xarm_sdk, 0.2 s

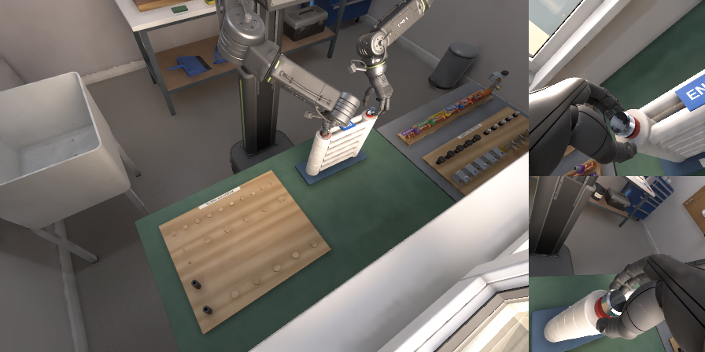R 496 -107 1034, 0 0 -100, -70 71 0, 37, tips 13 14 105, 20 64 106, 5 64 105, -8 34 55, -18 33 50. L 497 94 1035, -1 -1 -100, -99 -11 1, 38, tips 13 -15 104, 20 -65 106, 5 -65 105, -8 -34 55, -18 -33 50. Base. Camera 885 -584 1642, -46 29 -84, 51 86 2
right.set_servo_cartesian([496.3, -107.3, 1033.7, 179.9, -0.2, -135.6])
right.set_gripper_position(389)
right.move_thumb(13.0, 14.5, 104.7)
right.move_index(19.6, 64.1, 105.7)
right.move_middle(5.4, 63.9, 104.9)
right.move_ring(-8.2, 34.1, 55.2)
right.move_little(-17.8, 32.6, 49.6)
left.set_servo_cartesian([497.5, 94.1, 1035.5, 179.6, -0.4, -83.5])
left.set_gripper_position(396)
left.move_thumb(12.6, -14.7, 104.3)
left.move_index(19.9, -65.1, 105.9)
left.move_middle(4.9, -64.7, 105.0)
left.move_ring(-8.2, -34.0, 55.3)
left.move_little(-17.6, -32.6, 49.8)
base.move(0.0, 0.0, 0.0)

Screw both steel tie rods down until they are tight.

right.set_servo_cartesian([497.7, -107.2, 1033.0, 179.9, -0.2, -135.6])
right.move_thumb(13.0, 14.6, 104.7)
right.move_middle(5.4, 64.7, 104.9)
right.move_ring(-8.2, 33.8, 54.9)
right.move_little(-17.5, 32.6, 49.0)
left.set_servo_cartesian([497.0, 94.2, 1035.5, 179.6, -0.4, -83.6])
left.set_gripper_position(383)
left.move_thumb(12.8, -14.5, 104.9)
left.move_index(19.8, -63.6, 105.9)
left.move_middle(5.8, -64.0, 105.0)
left.move_ring(-8.3, -33.8, 55.0)
left.move_little(-17.4, -32.6, 49.9)
